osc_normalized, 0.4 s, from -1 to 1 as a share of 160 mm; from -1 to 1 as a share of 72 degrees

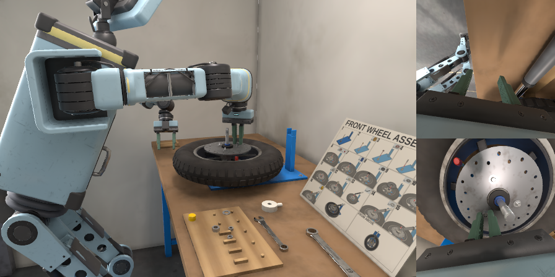R 557 60 153, 0 1 -100, -80 59 0, 12. L 317 359 70, -9 -40 -91, 98 -19 -1, 57. Base. Camera 158 -994 449, 25 94 -25, 97 -26 -2

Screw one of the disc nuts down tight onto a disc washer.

[0.006, -0.006, -0.001, 0.001, 0.005, -0.623, 0.99, 0.000, 0.000, 0.000, 0.000, 0.000, 0.000, -0.04, 0.000, 0.000, 0.000]
